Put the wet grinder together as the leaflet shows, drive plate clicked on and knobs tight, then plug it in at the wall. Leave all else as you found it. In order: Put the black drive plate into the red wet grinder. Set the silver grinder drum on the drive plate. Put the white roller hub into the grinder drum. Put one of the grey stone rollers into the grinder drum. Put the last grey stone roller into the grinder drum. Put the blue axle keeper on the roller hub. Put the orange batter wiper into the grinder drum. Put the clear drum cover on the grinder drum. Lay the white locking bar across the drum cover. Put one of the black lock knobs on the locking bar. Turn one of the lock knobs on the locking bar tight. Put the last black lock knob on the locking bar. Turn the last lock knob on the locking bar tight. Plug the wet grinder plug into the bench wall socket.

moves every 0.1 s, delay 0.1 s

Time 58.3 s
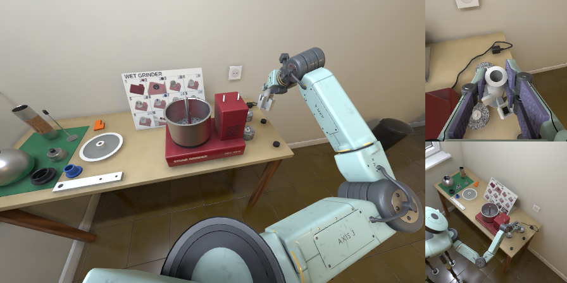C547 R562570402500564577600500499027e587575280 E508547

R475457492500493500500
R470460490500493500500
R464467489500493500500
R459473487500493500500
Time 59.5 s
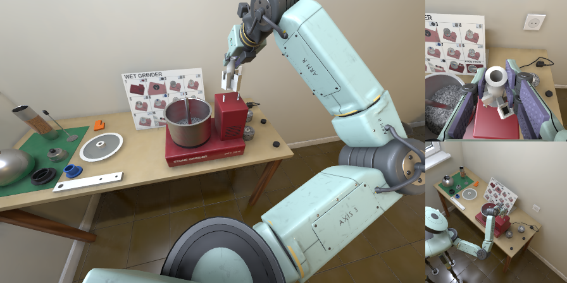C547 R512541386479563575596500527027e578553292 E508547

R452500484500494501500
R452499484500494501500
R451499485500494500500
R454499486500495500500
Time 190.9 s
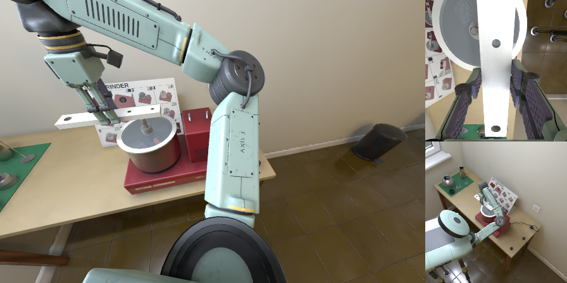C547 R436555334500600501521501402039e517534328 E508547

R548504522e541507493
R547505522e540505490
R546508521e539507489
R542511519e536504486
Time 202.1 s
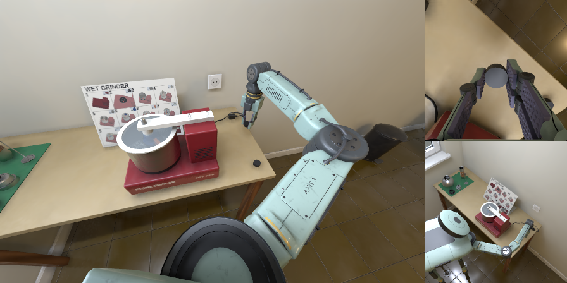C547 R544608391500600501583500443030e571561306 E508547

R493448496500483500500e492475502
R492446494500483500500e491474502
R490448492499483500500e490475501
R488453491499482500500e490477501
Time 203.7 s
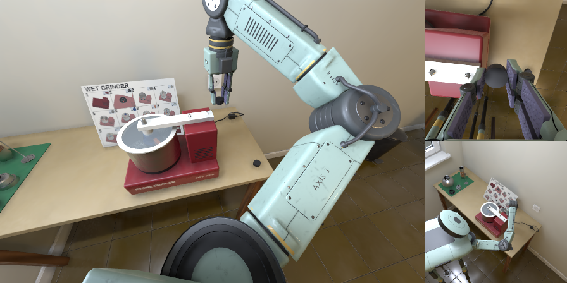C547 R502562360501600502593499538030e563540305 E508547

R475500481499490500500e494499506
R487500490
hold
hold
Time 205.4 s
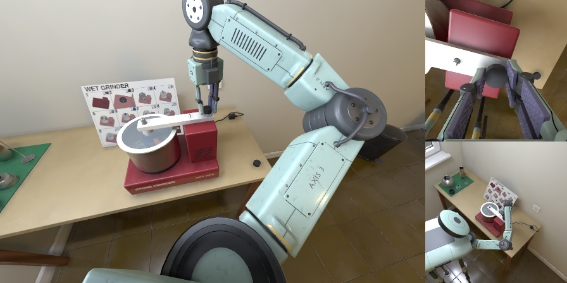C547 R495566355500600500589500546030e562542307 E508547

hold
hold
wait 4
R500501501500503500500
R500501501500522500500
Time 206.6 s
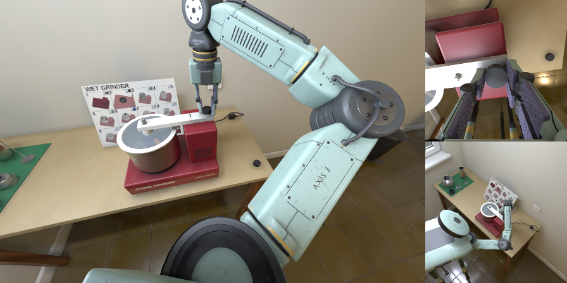C547 R495566355500600500599500485030e562534302 E508547

R499501501500555501500e499492495
R499501501500554501500e500499499
R499501501500553500500e500499499
R499501501500553500500e500499500
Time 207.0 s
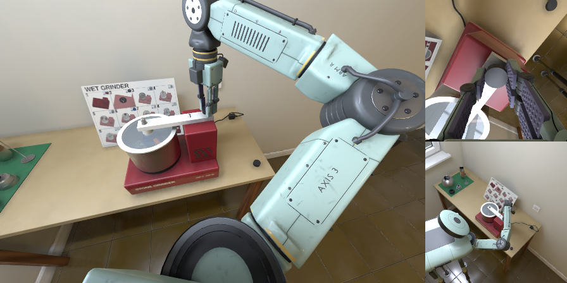C547 R495567355500600500557500418030e562532300 E508547

R499501501500554501500e501504502
R499501501500555501500e500501501
R499501501500554500500e499499500
R499501501500554500500e500500500
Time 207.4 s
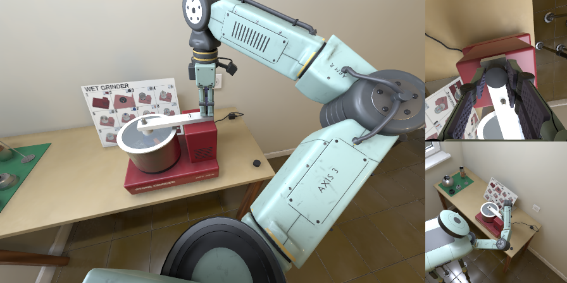C547 R495567355500600500489500401030e562532300 E508547

R499501501500554501500e500502501
R499501502500554501500e500502502
R499501502500554500500e500502502
R499501502500554500500e500502502
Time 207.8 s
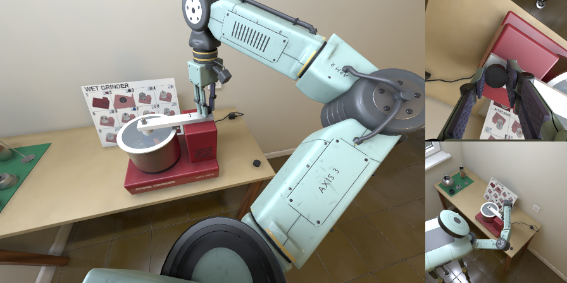C547 R495567355500600500415500448030e562532300 E508547

R499501502500554501500e500502502
R499501502500554501500e500502501
R499501502500553500500e499498499
R499501502500553500500e500500500
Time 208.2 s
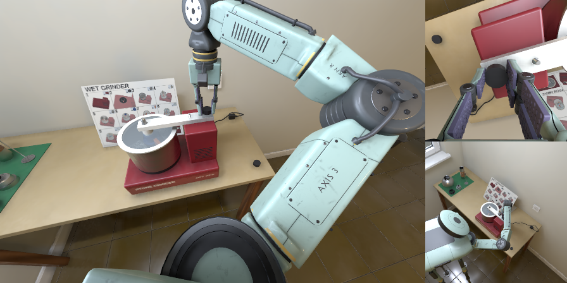C547 R495567355500600500404500527030e562531300 E508547

R500501502500553501500e501504503
R500501502500553500500e500501501
R500501502500555500500e500501501
R500501502500554500500
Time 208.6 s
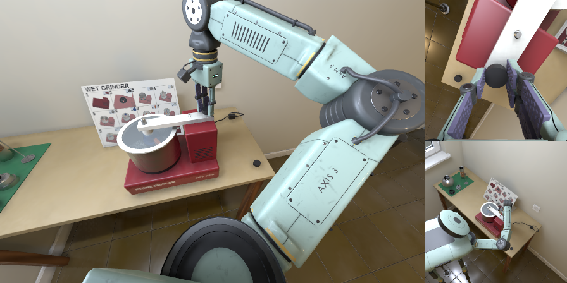C547 R495567355500600500444500583030e562532300 E508547

R500501502500551500500e499492494
R500501501500532500500
R500501501500511500500
hold
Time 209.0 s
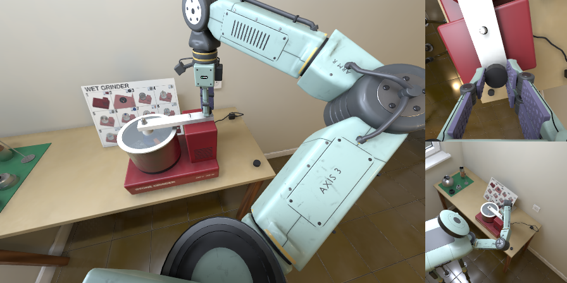C547 R495567355500600500508500600030e562529299 E508547

hold
R500501501500499500511
hold
hold
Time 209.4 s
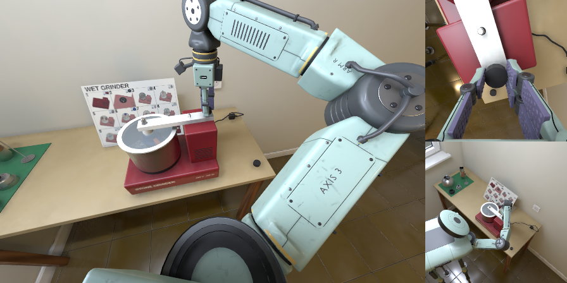C547 R495567355500600500510500600030e562529299 E508547

R500500500500500500500
R500499500500496500500
R500500500500477500500
R500500500500457500500
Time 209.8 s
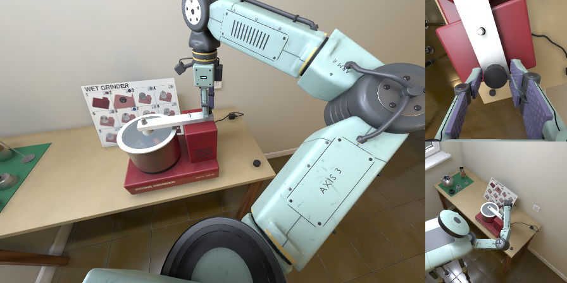C547 R495567355500600500507500600041e562530299 E508547

R500500500500448500500
R500500500500446500500e501523515
R500501500500445500500e500513509
R500500500500445500500e499506505
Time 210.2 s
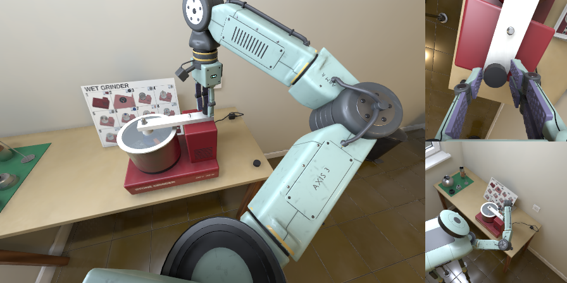C547 R495567355499600500432499573041e563541306 E508547

R500500500501446500500e499499500
R500500500501446500500e500499499
R500500500500445500500e499499500
R500500500500445500500e499498500
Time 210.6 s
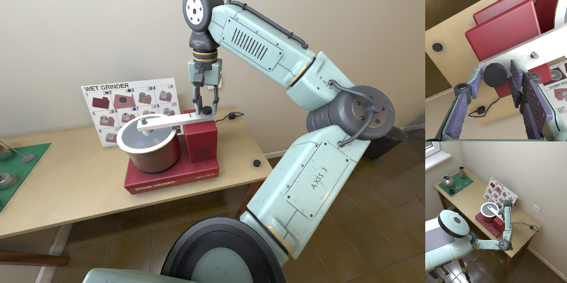C547 R495567355499600500401499511041e563541306 E508547

R500500500500446500500e500501501
R500500500501446500500e500499500
R500500501501446500500e500500500
R500500500500445500500e500499499
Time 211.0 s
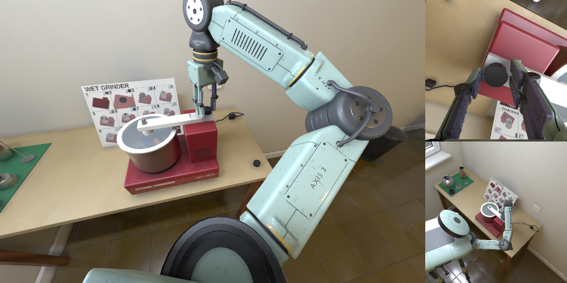C547 R495567355499600500425499434041e563541306 E508547

R500500500500445500500e500498499
R500500500501446500500e500501501
R500500500501446500500e500500500
R500500500500446500500e500500500
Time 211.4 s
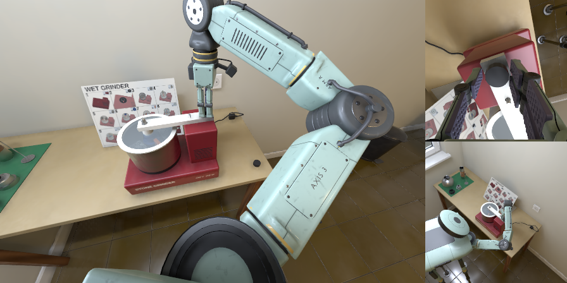C547 R495567355499600500498500400041e563541306 E508547

R500500500500445500500e500499499
R500500500500445500500e500499499
R500500500501446500500e500502501
R500500500501446500500e500499499
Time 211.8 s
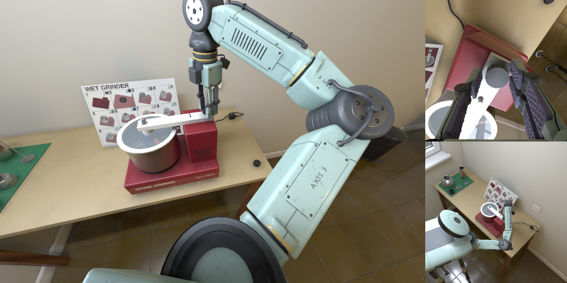C547 R495567355499600500572500430041e563540306 E508547

R500500500500447500500e500500500
R500500500500446500500e500500500
R500500500500445500500e500503502
R500500500500448500500e500501501
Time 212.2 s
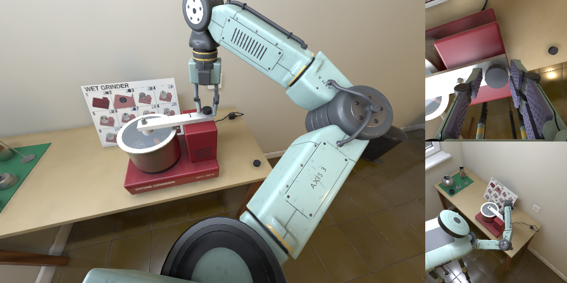C547 R495567355499600500599501515041e563541306 E508547

R500500500500468500500
R500500500500490500500
hold
R500500500500500500477
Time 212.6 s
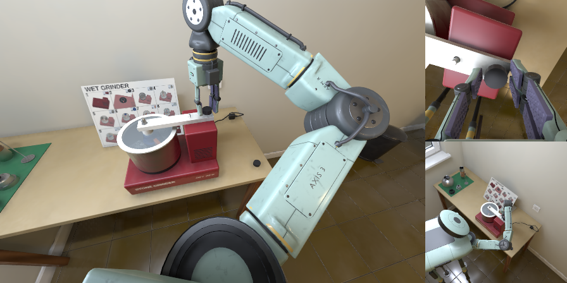C547 R495567355500600500586501551041e562542307 E508547

hold
hold
hold
hold
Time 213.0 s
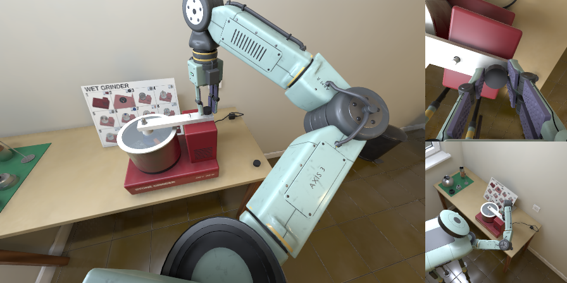C547 R495567355500600500586501551031e562542307 E508547

hold
hold
hold
R500500500500504500500e500496497
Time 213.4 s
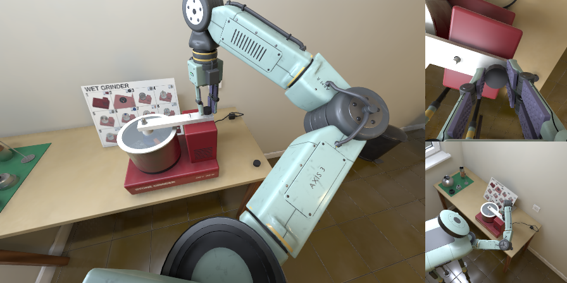C547 R495567355500600500586501551030e562542307 E508547

R500500500500522500500e501489492
R500500500500541500500e500482488
R500500500500549500500e499478485
R500500500500550500500
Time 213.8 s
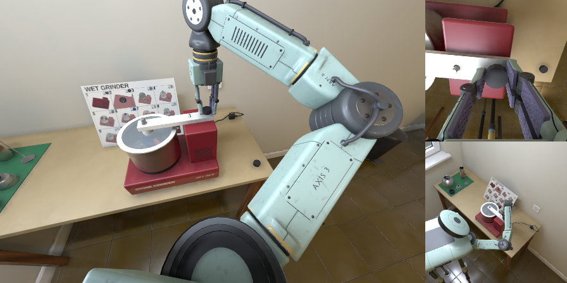C547 R495567355499600500599501512030e562535302 E508547

R500500500500551500500e499491495
R500500500500552500500e499499501
R499500500499552500500e499498500
R499500500499552500500e499500501
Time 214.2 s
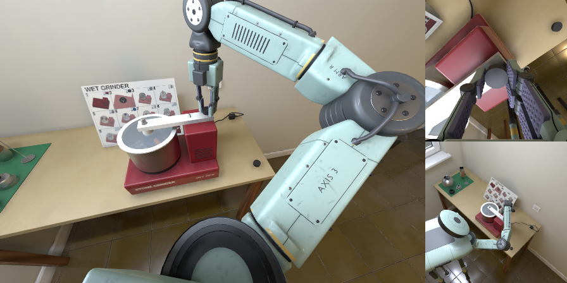C547 R495567355499600500585501448030e562533301 E508547

R499500500500552500500e499499500
R499500500499551500500e499500501
R499500500499552500500e499501502
R499500501499552500500e499498500
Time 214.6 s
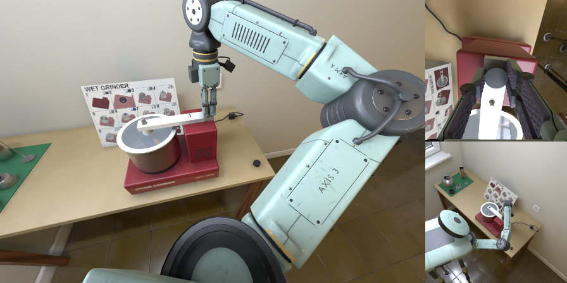C547 R495567355499600500524500403030e562532300 E508547

R499500501499551500500e499500501
R498500501499552500500e499500501
R498500501500552501500e499500501
R498500501500551501500e500502501
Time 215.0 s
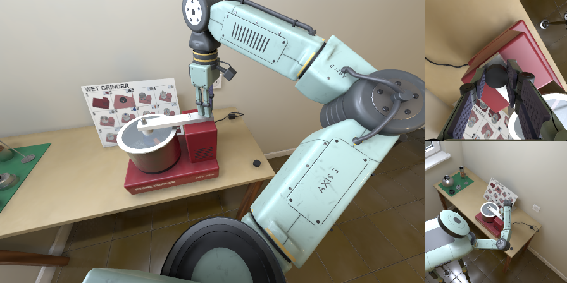C547 R495567355500600500448500414030e562532300 E508547

R499500502500551501500e500502502
R499500502500551501500e500503502
R499500502500551501500e500503502
R499500502500552501500e500500500
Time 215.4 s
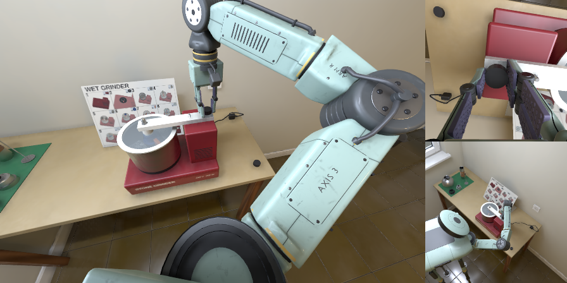C547 R495567355500600500401500485030e562532301 E508547

R499500502500551501500e500501501
R499500502501552500500e500500500
R499500502501551500500e500500500
R499500502500551500500e501501501
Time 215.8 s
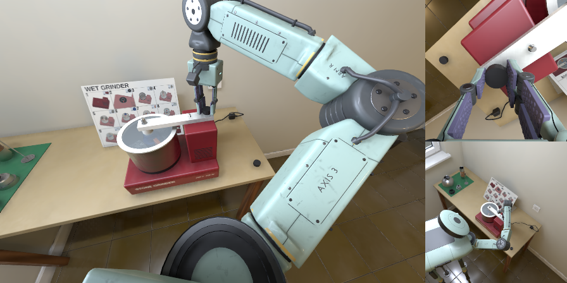C547 R495567355500600500419500559030e562532301 E508547

R500500502500551500500e500498499
R500500502500551500500e500501500
R500500502500551500500
R500500502500549500500
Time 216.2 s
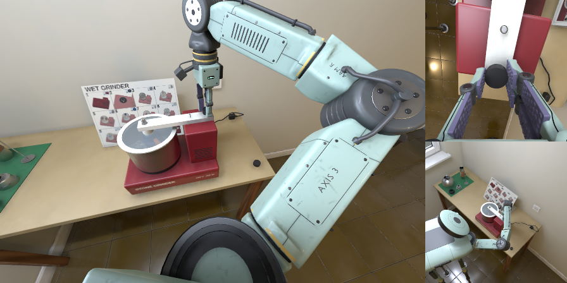C547 R495567355500600500482500598030e562531300 E508547

R500500502500531500500
hold
hold
R500500501500500500500
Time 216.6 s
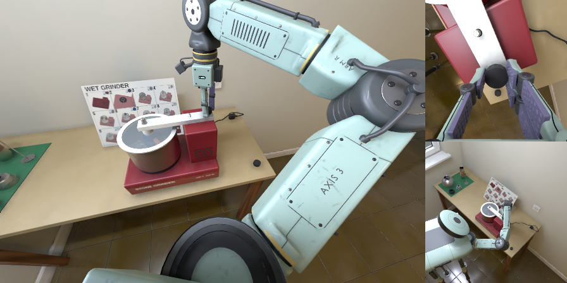C547 R495567355500600500520500598030e561528298 E508547

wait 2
R500500502500500500511
hold
R500500501
hold
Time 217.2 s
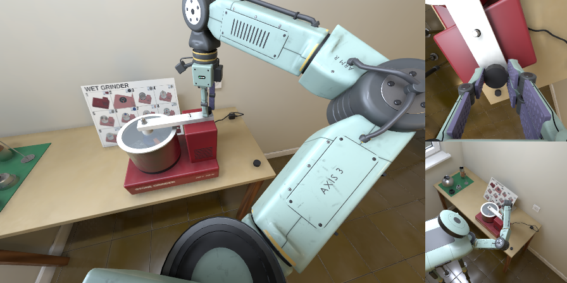C547 R495567355500600500520500598036e561528298 E508547

R500500500500496500500
R500500500500478500500
R500500500500459500500
R500500500500450500500
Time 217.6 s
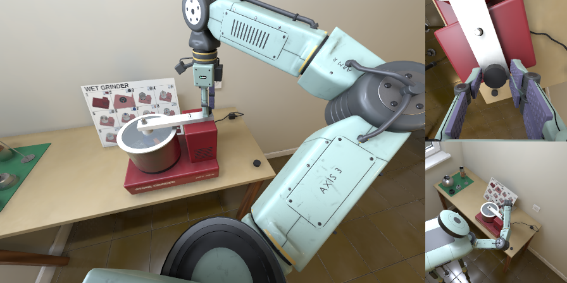C547 R495567355500600500506500600041e562530299 E508547

R500500500500448500500e502522515
R500501500500450500500
R500501500500449500500e500511507
R500500500500448500500e500504502
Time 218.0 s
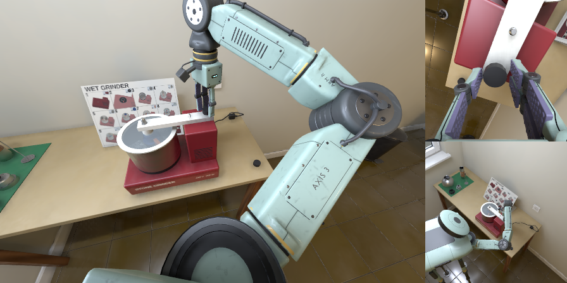C547 R495567355499600500429500570041e563541306 E508547

R500499500501448500500e500497498
R500500500501449500500e500498499
R500500500500448500500e500498499
R500500500500448500500e500503502
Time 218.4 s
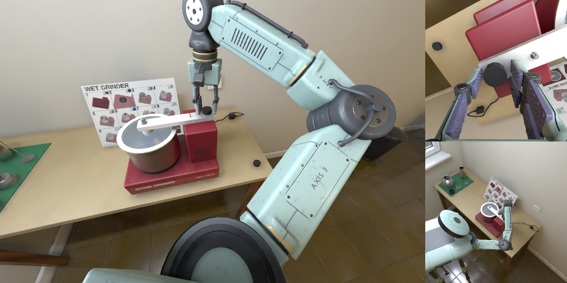C547 R495567355499600500400499500041e563540306 E508547

R500500500500449500500e500501501
R500501500500449500500e500498499
R500500500501448500500e500500500
R500500500501449500500e500498498
